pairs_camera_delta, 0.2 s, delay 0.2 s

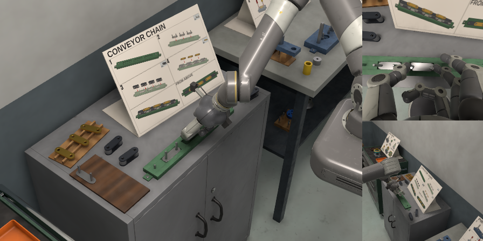R 41 22 1691, -42 41 81, 64 -50 58, 54, tips 0 -41 176, 30 51 178, 0 36 178, -30 -25 119. Base. Camera 1210, 0 -74 -67

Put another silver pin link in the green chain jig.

position x=-1 y=+6 z=+5 rotation rx=+0.7 ry=-0.8 rz=+0.2 grip=-15 thumb thumb_x=+0 thumb_y=+7 thumb_z=-1 index index_x=+0 index_y=+0 index_z=+0 middle middle_x=+0 middle_y=-12 middle_z=-3 ring ring_x=+0 ring_y=+0 ring_z=+1 | base forward=+0 left=+0 turn_left=+0.0
